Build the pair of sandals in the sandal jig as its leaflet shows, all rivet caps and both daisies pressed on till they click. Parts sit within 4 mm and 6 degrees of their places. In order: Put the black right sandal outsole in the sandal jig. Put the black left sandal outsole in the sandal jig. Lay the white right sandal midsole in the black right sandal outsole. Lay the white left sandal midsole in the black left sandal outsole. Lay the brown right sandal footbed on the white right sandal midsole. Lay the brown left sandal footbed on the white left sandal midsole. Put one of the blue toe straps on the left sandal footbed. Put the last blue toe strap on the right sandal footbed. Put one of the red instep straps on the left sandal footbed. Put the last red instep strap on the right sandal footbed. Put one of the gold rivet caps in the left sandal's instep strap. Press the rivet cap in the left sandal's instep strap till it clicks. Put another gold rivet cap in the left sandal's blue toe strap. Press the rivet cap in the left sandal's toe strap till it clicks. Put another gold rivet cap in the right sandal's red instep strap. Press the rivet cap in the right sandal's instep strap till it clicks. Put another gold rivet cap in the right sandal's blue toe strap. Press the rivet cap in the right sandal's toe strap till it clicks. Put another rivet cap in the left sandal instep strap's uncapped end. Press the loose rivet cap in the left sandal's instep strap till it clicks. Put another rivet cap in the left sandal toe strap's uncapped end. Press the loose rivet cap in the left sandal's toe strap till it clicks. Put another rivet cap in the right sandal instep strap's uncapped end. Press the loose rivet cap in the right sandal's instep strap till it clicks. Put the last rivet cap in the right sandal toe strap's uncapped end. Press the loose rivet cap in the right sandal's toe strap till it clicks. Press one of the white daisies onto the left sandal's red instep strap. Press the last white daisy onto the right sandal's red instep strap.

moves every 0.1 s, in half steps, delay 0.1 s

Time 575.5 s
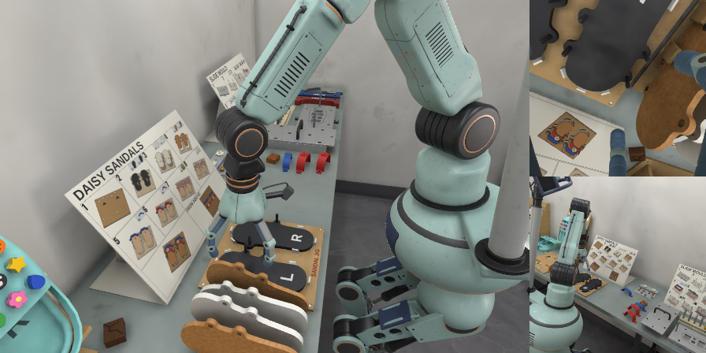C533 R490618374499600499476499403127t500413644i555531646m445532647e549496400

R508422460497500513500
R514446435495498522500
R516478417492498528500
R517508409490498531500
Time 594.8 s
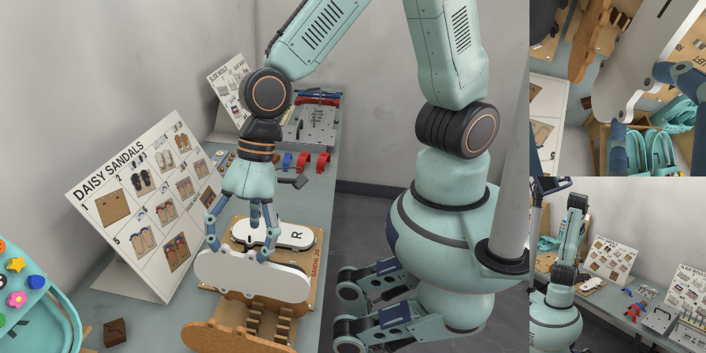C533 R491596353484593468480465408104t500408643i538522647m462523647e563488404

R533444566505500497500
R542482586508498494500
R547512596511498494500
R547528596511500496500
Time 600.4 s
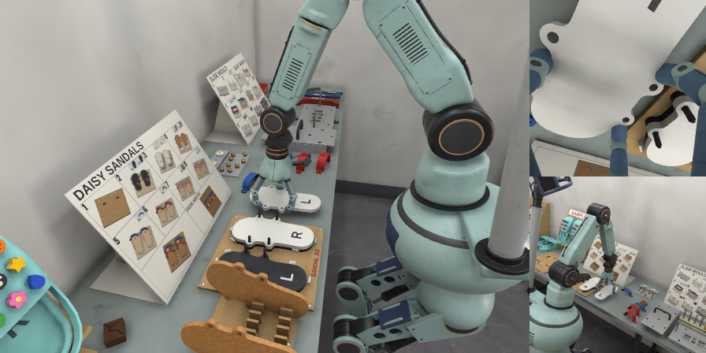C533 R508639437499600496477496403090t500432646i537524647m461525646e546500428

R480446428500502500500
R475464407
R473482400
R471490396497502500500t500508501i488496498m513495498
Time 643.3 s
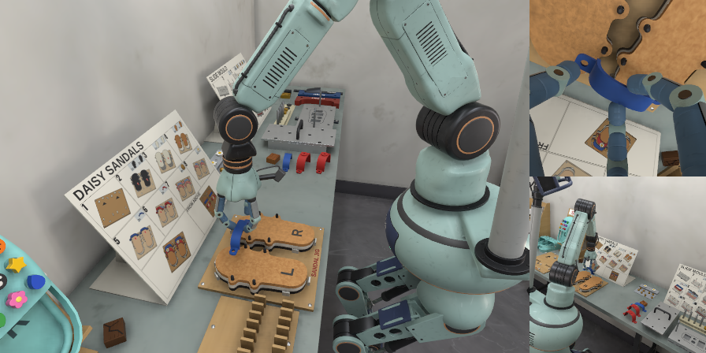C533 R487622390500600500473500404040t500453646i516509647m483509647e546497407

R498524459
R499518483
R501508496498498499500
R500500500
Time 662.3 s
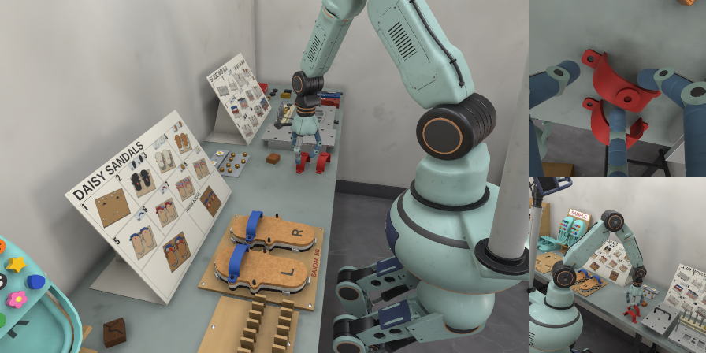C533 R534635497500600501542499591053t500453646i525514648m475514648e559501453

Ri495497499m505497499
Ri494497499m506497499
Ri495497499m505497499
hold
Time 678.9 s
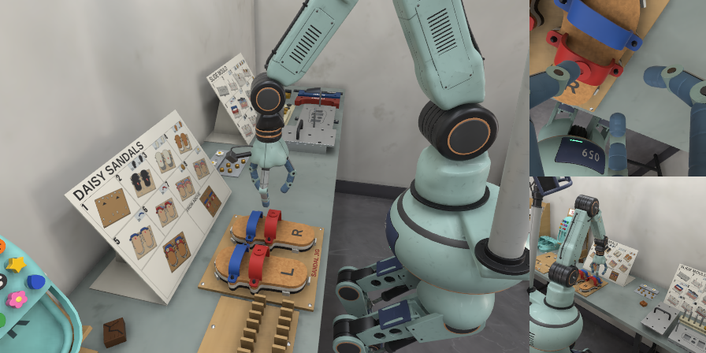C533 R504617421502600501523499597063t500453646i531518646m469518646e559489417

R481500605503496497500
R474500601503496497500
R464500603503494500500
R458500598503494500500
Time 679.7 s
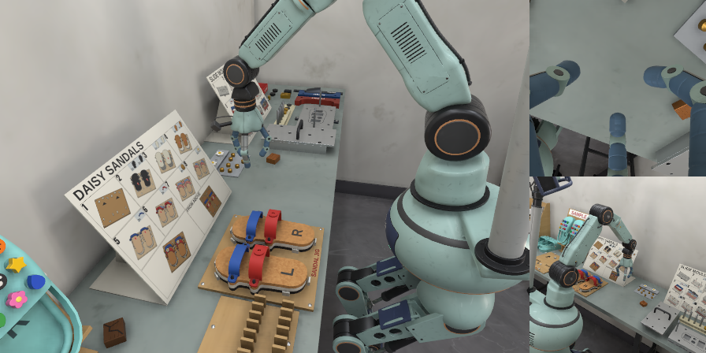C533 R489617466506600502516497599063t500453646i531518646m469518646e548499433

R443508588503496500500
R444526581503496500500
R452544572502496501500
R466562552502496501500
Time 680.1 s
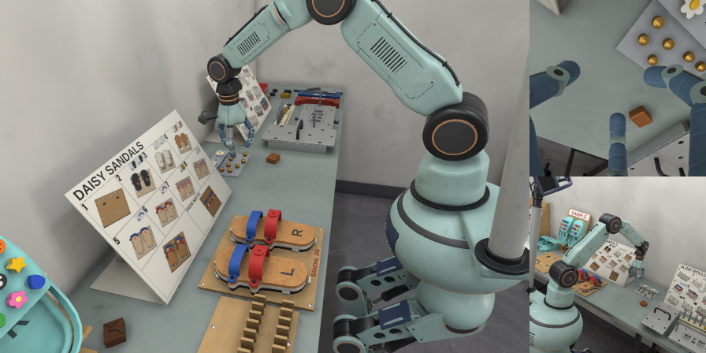C533 R477621484507600503513496599063t500453646i531518646m469518646e538512443

R478574531
R488572514
R496558505
R500532500
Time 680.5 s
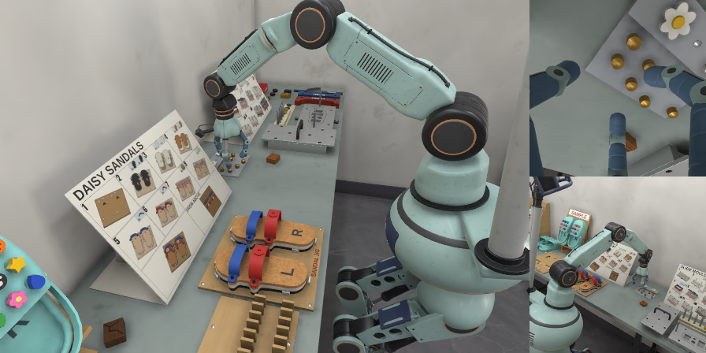C533 R473635491507600503511496599063t500453646i531518646m469518646e531525449

R500510500
hold
hold
Rt500511500i491495500m490506500
Rt500519501m481511501
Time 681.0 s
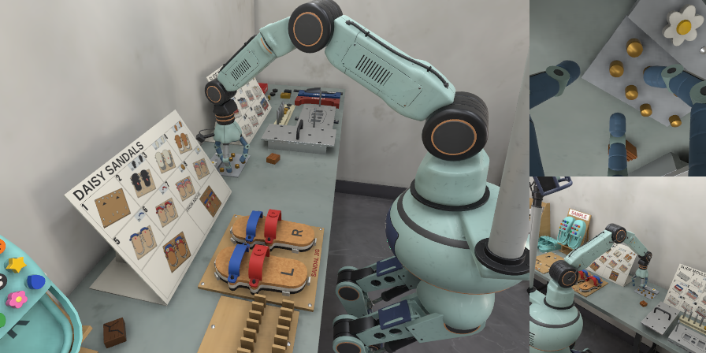C533 R473638491506600503511496599063t500453646i531518646m469518646e530527450

Rt500519500m481511501
Rt500513500i496498500m480511499
Ri498499500m480511497
Rm480511495
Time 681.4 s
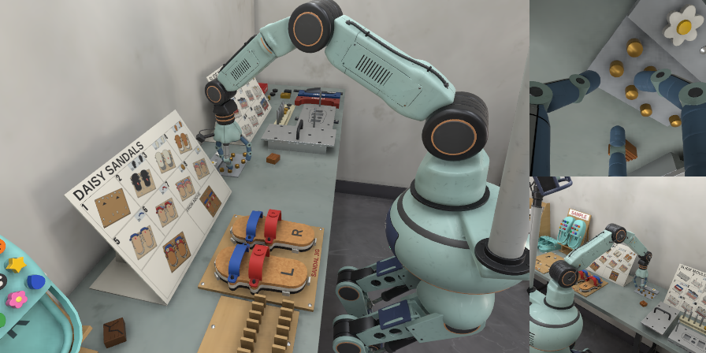C533 R473638491506600503511496599059t500474647i522513647m447531647e530527450

Rm481511493
Rm481511491
Rm484509492
Rm489507494
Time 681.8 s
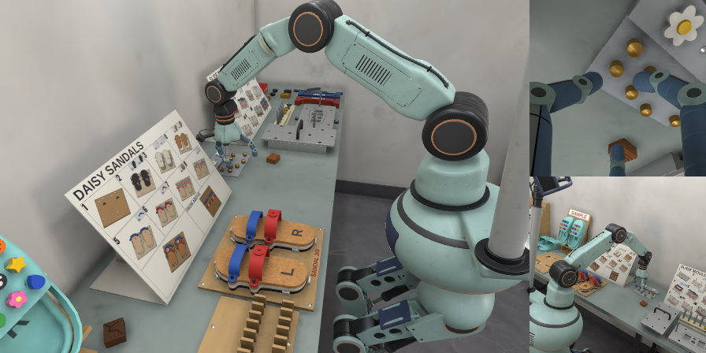C533 R473638491506600503511496599076t500475647i522512647m423544640e530527450

Rm492505496
Rm494504497
R500502500m494503497
R500516500m494503497
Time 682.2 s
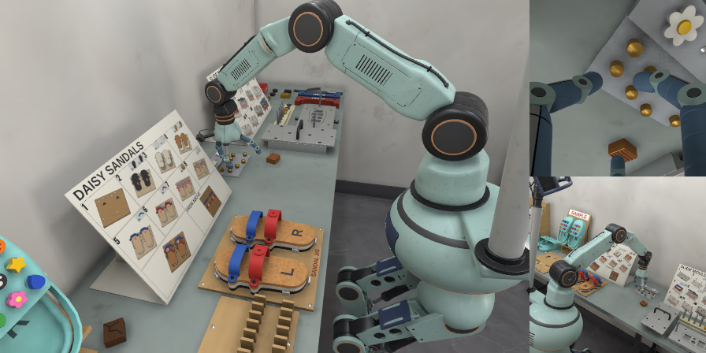C533 R473638491506600503511496599084t500475647i522512647m412550634e530527450

R500528497498500499500m494503496
R500528497m495504496
R500520500m495504495
R500512500
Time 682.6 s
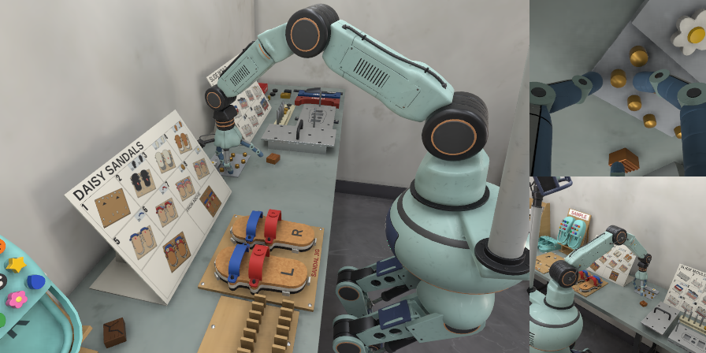C533 R473643490507600503511497599090t500475647i521512647m406555630e529530451

hold
hold
Rt500506500i492495500
Rt500512500
Rt500514500
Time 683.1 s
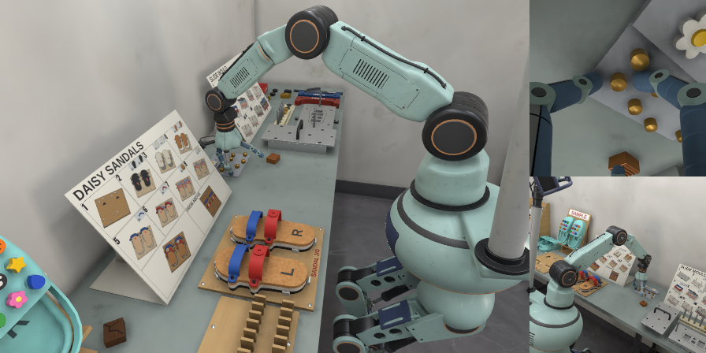C533 R473644490507600503511497599090t500476647i520512647m404556628e529531451

Rt500508500
Rt500503499i497498499
Rt500500498i494495499
Rt500498497i492493497
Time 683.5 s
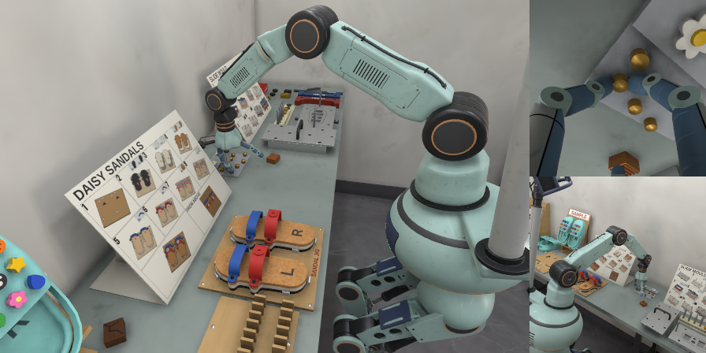C533 R473644490507600503511497599080t500486648i516510647m404556628e529531451

Rt500498496i491492496
Rt500499497i492491495
Rt500502498
Rt500506500i499494496
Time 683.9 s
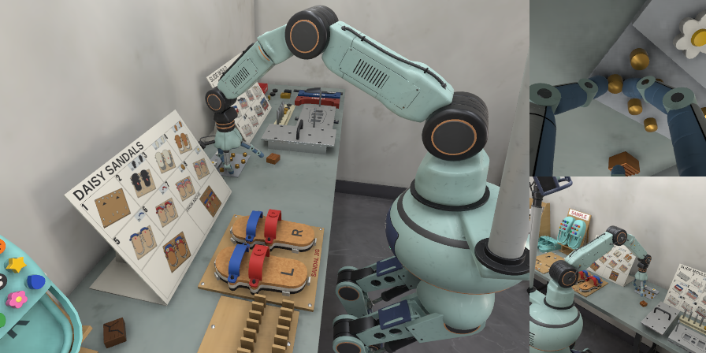C533 R473644490507600503511497599079t500481645i510507646m404556628e529531451

hold
R500498500
R500484500
R500468500
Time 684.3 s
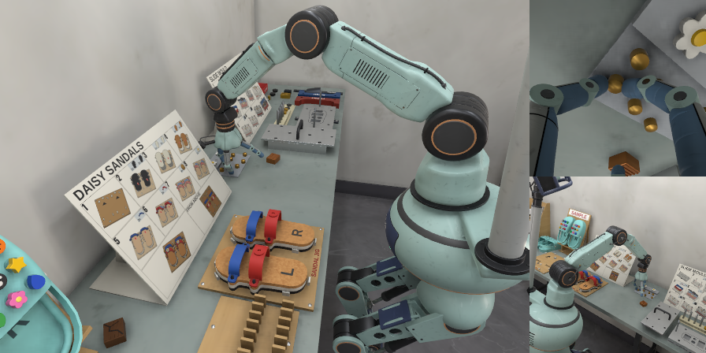C533 R473644490507600503511497599079t500482647i511506645m404556628e529531451

R502444501
R501422498
R505404491500498500500
R508400478500496500500
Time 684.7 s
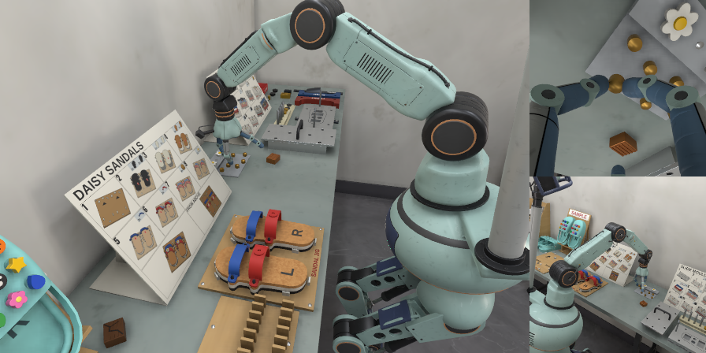C533 R473632490506600503511496599079t500482647i512507645m404556628e532524449

R518412455500492500500
R527434431498486499500
R533464412498482499500
R537490402498480499500
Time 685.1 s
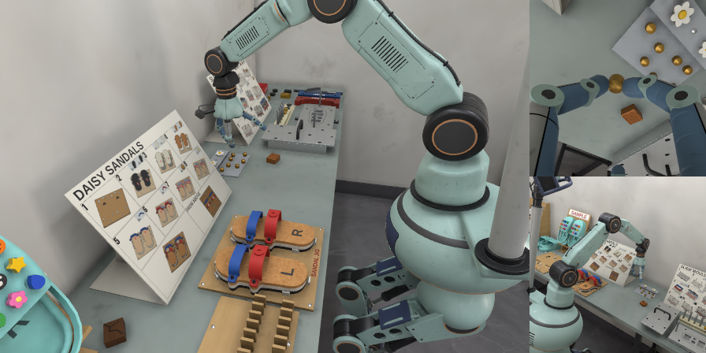C533 R477613481505600503505496600079t500482647i512507645m404556628e540509441

R538500398498480499500
R539504399498480499500
R538506398498480499500
R535506398500480500500
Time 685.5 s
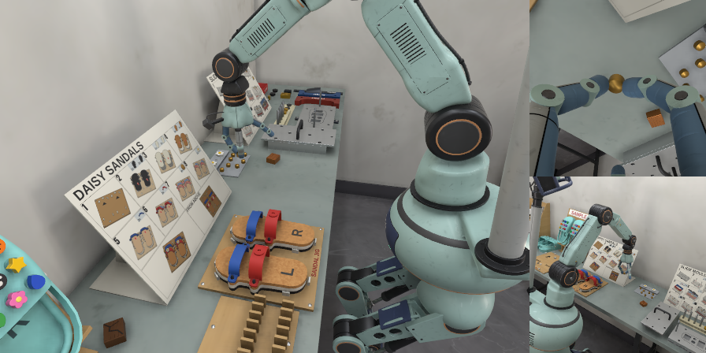C533 R485612459505600504489496599079t500482647i512507645m404556628e547499430

R532504398500480500500
R530504394498478499500
R526506393497478500500
R523506393497476500500
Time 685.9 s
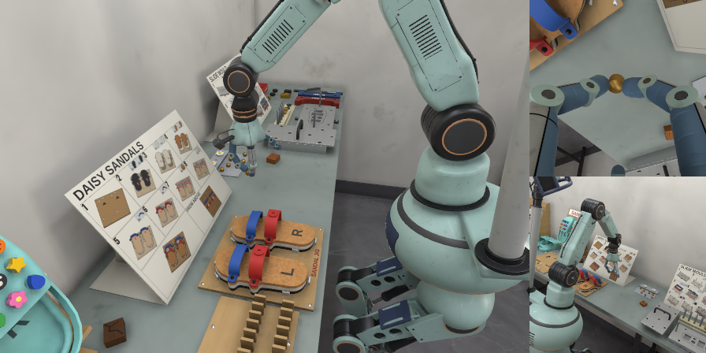C533 R492613436504600506474496596079t500482647i512506645m404556628e553493421

R518506394498478499500
R512506391498478499500
R506506392498476499500
R503506392498476499500
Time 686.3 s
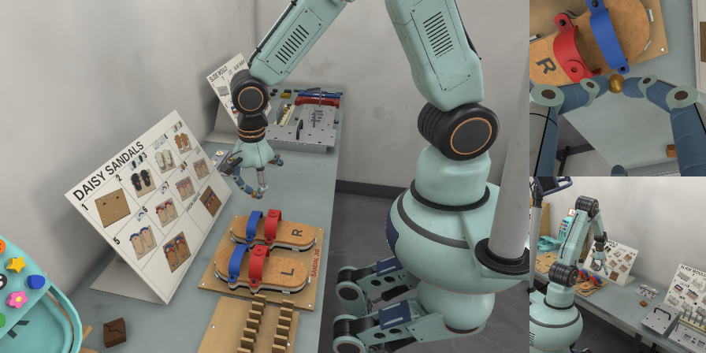C533 R495615412503600506457496590079t500482647i512506645m404556628e555491413

R500506392497476500500
R496508394499476502500
R493512394500476500500
R495520395498476499500
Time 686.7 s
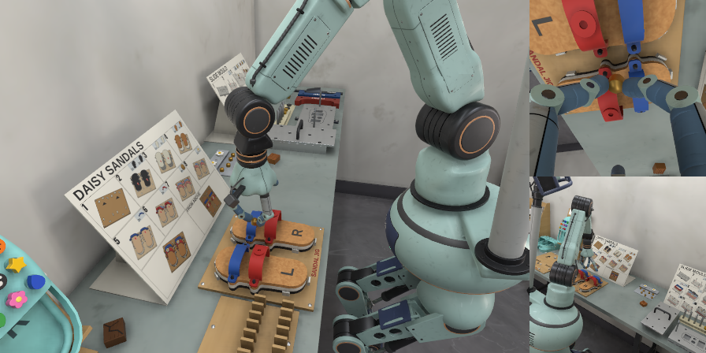C533 R495616389502600507441495581079t500482647i512506645m404556628e553493405

R498538411498480499500
R496552434497486500500
R497558461497492500500
R499552483499496502500
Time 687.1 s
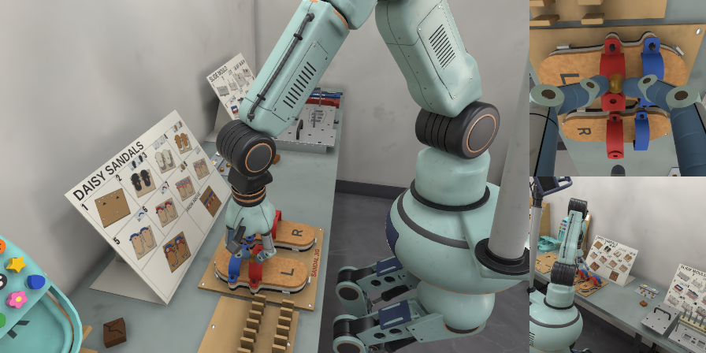C533 R494624369502600507429496571079t500482647i512506645m404556628e546499395

R501530496
R502508501
hold
R500500500
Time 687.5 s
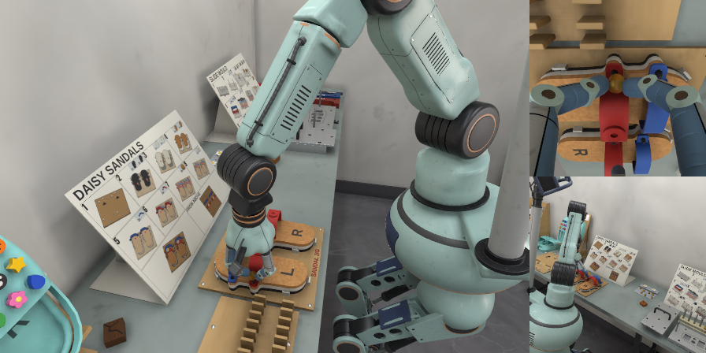C533 R494631367501600507428496569079t500482647i512506645m404556628e542503392

R500502500
R503508500
R503512500
R503514500
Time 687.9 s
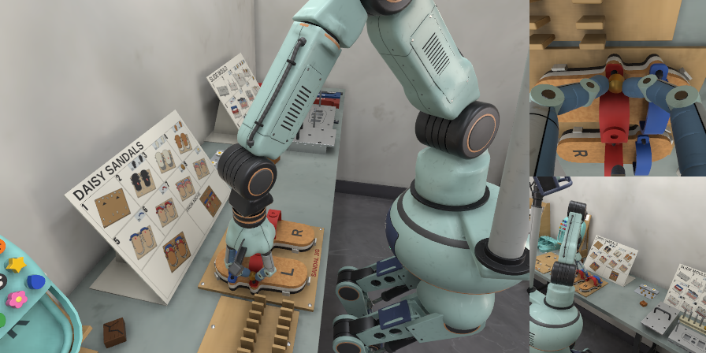C533 R494632367501600507428496570079t500482647i512506645m404556628e542503392

R500512500
R500508500
hold
Ri502502503
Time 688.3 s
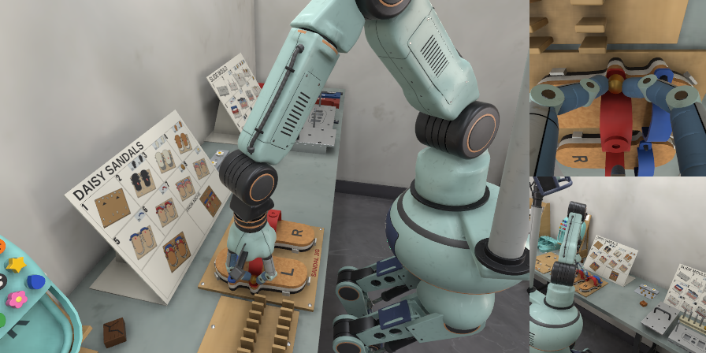C533 R494634367501600507428496570079t500482647i512506645m404556628e541505391

Ri503503504
Rt500490500i510506501
Rt500485500
Rt500486499i509504499
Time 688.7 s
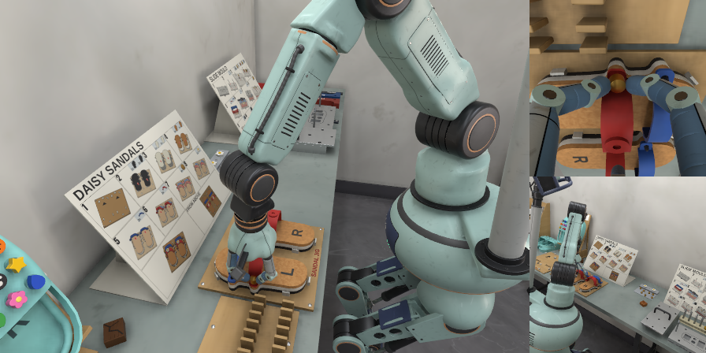C533 R495634367501600507428496570082t500482646i515510648m404556628e541505391

Rt500494500i504501499
Rt500503501i501500500
Rt500505501i499499500
Rt500505500
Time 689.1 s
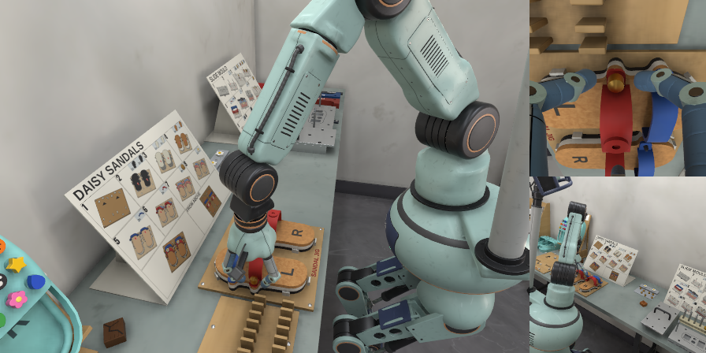C533 R494634367501600507428496570096t500470646i523513646m404556628e541505391

Ri499500500
hold
Rt500501500
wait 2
R503484500
R510470501
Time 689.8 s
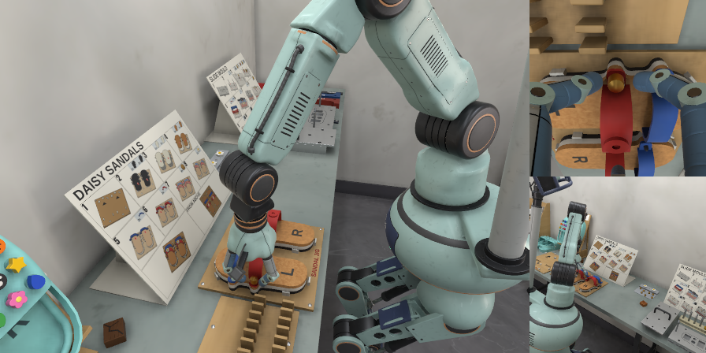C533 R494634367501600507428496570091t500475647i522513646m404556628e541505391

R524478500
R534494500
R524506500
R508512499
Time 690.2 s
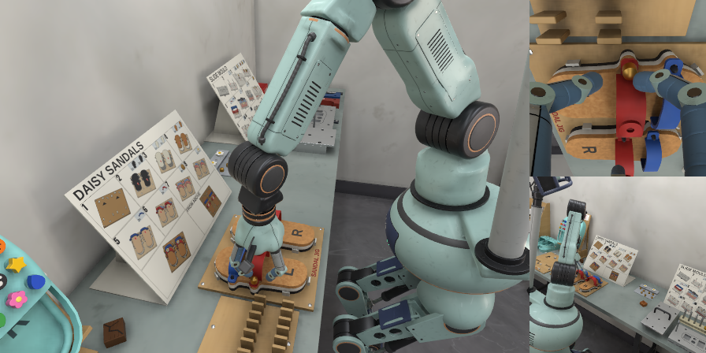C533 R499630367501600507428496570091t500475647i522513646m404556628e545501393

R498514499500500497500
R496512499
R497514500i501500502
R497516500i504501504
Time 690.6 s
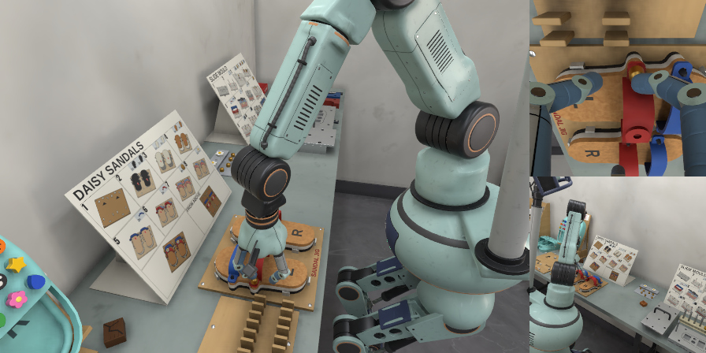C533 R500632366502600507428496570089t500475647i519511645m404556628e544502392

Ri506502504
R502514501i508503505
Ri511504505
Ri514505505
R502510501i516507505
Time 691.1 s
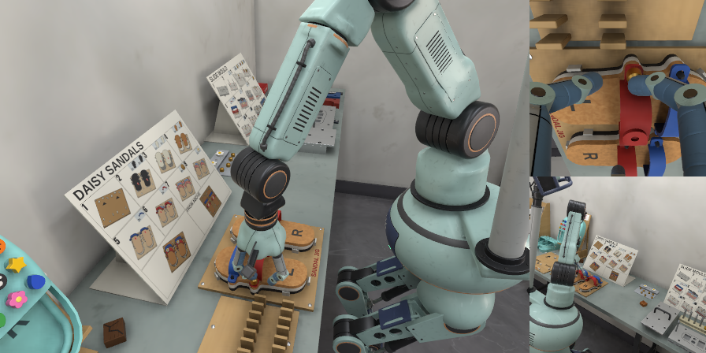C533 R499633366501600506428496570088t500475647i517510644m404556628e544502392

R502490501i518507505
R499466507i519508505
R494444532i510505503
R492438559i494498499
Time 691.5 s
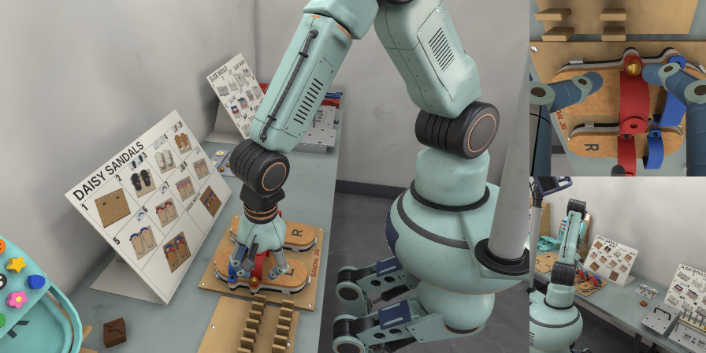C533 R499628368501600507428496569100t500475647i534517649m404556628e546500393

R488456585500498500500i488496498
R485484603501496498500i488495497
R486502609
R486508609503498500500
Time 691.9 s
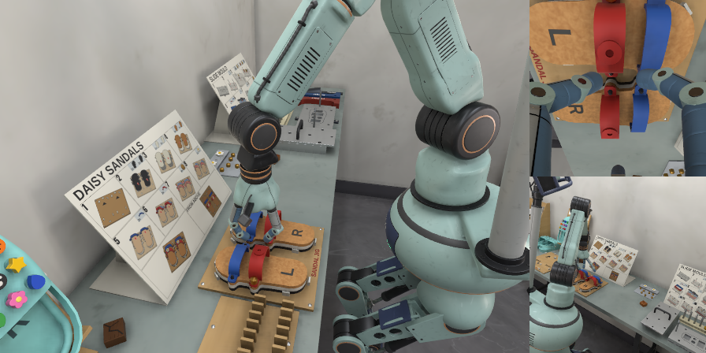C533 R497620387502600506427497568093t500475647i524513647m404556628e551494403

R486512609502496501500
R484512608
R484512608503498500500
R484512608503496500500
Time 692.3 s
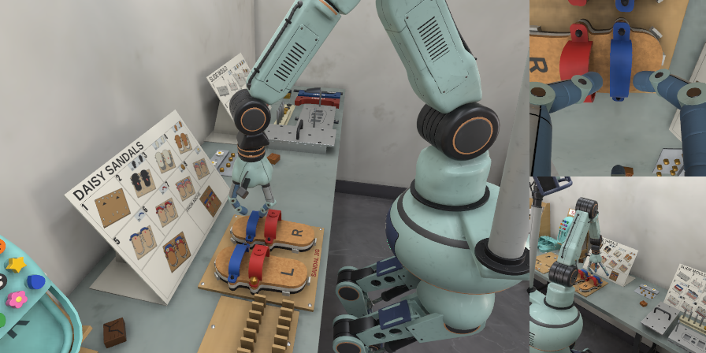C533 R494623411502600506426497567091t500475647i522512647m404556628e550494412

R485512606
R485512606502498501500
R484512608502498501500
R486512609503496500500
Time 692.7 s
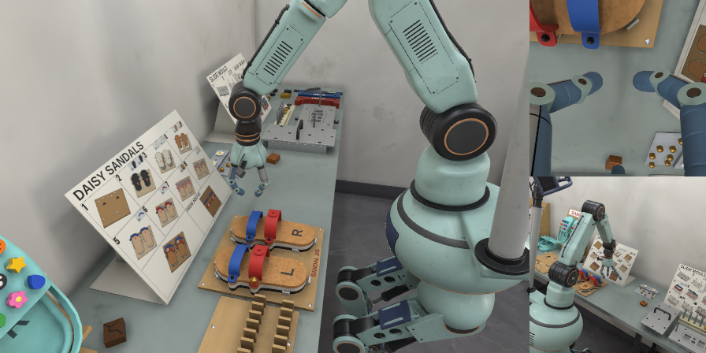C533 R491625435501600506424497565091t500475647i522512647m404556628e547497420

R487510607
R485512606503498500500
R484512608502498501500
R484512608502496501500
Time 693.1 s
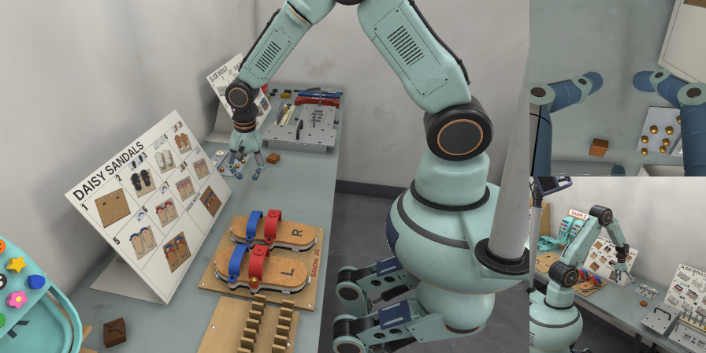C533 R488628459501600507423497563091t500475647i522512647m404556628e544502430

R487512607
R486512609501498498500
R485512606501498498500
R485512606502496501500
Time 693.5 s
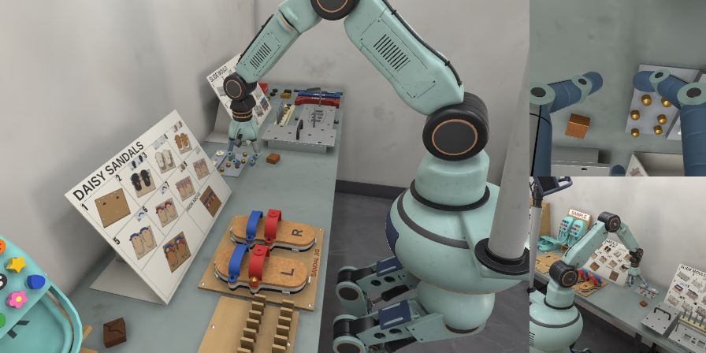C533 R485630482502600506421498562091t500475647i522512647m404556628e540509442

R485516603
R487520597502498501500
R490528570
R495534543
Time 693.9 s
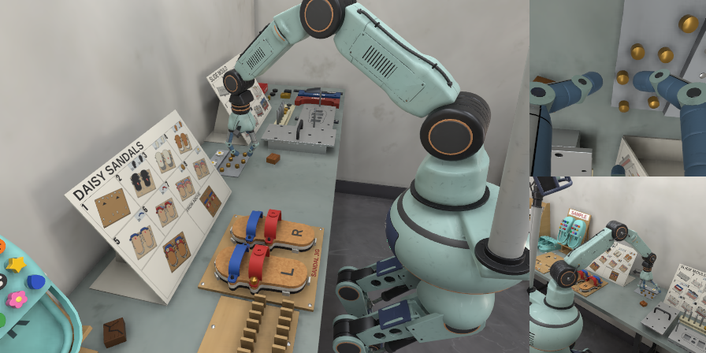C533 R483634504501600506420497560091t500475647i522512647m404556628e537520454

R497522519
hold
R500500500
hold
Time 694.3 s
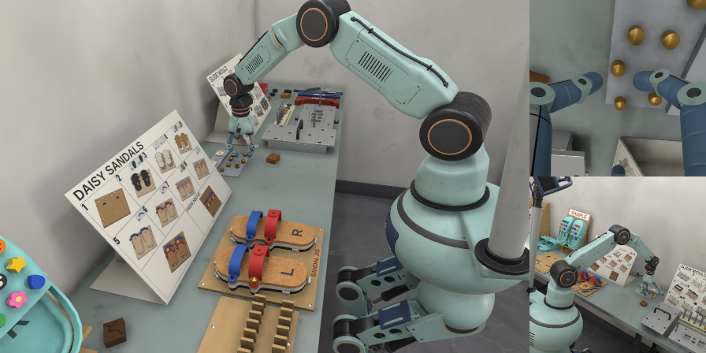C533 R482638508501600507420497560091t500475647i522512647m404556628e536526458

R500502500
R498514499502498501500
R500526497
R500528497
R498522499
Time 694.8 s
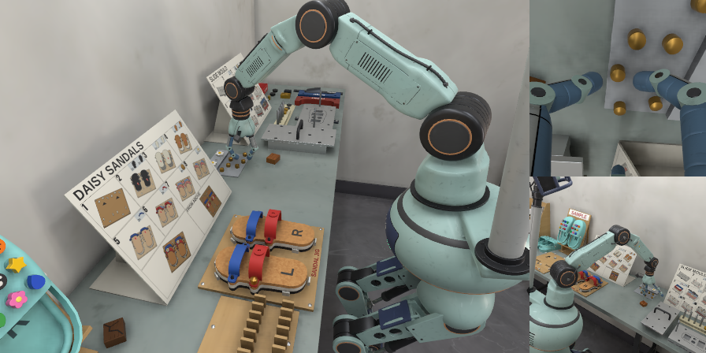C533 R482641508500600507420496559091t500475647i522512647m404556628e535527458

hold
R500502500
hold
hold
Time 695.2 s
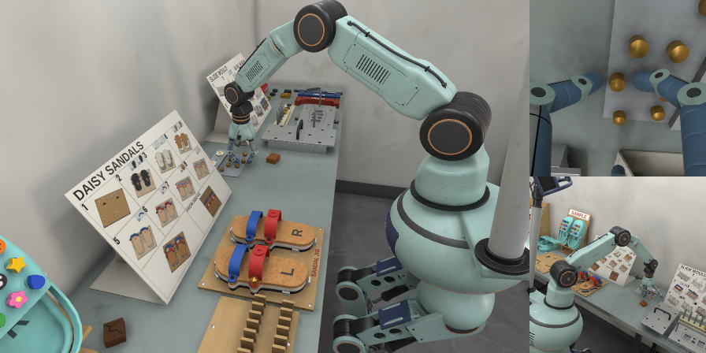C533 R482644507500600507420496559091t500475647i522512647m404556628e534528458

Rt500509500i492495500
hold
hold
Rt500503500
Rt500502500i497499500
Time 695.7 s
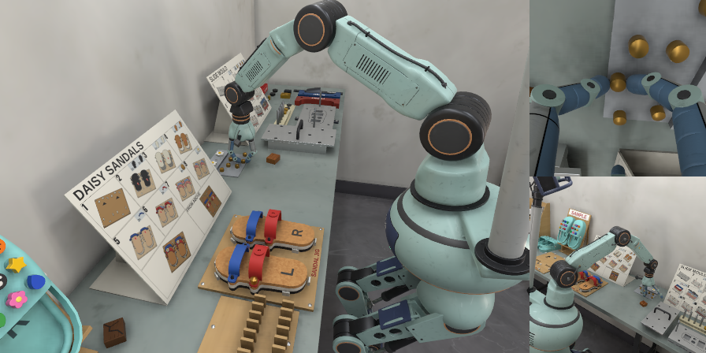C533 R482644508500600507420496559081t500483647i515509647m404556628e534528458

Rt500503500i495498499
Rt500504499i494497498
Rt500505498i493496497
Rt500505497i494495496
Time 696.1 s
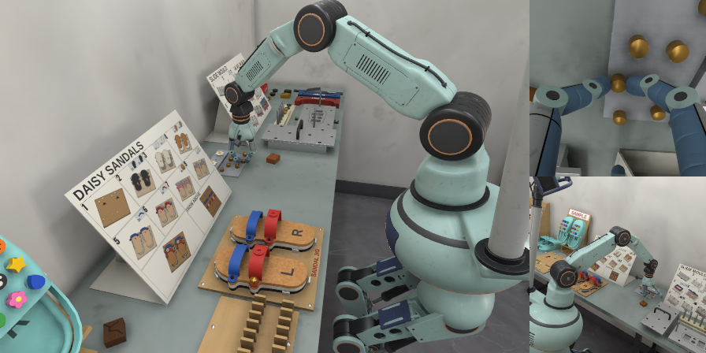C533 R482644507500600507420496559079t500484647i513509647m404556628e534528458

Ri495493496
hold
hold
R500486500
